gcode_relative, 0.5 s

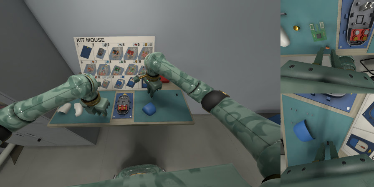R 519 -108 51, 0 0 -100, 91 40 0, 16. L 413 164 43, 0 0 -100, -33 -94 0, 24. Base. Head -6 51. Camera 166 -8 487, 63 -7 -77, -11 -99 0

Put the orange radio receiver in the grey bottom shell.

T1 G91 G1 X-0.5 Y0.2 Z0.5
T2 G91 G1 X-0.6 Y0.1 Z-13.2 A0.0 B-0.4 C0.6 S23.9
